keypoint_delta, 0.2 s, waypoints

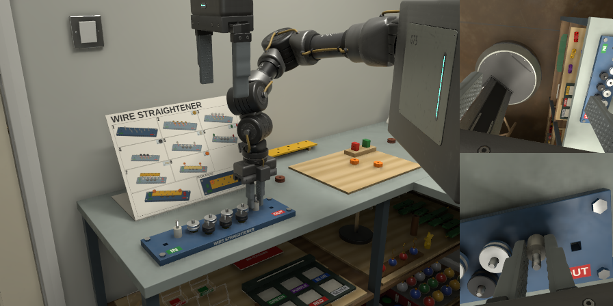R 56 516 1054, 0 100 0, 83 0 56, 19. L -14 112 630, 0 100 1, -43 0 90, 110. Base. Camera 554, -1 33 94, 100 3 0

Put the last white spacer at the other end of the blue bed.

R500500500488500492512501509 L500500500 B500500500
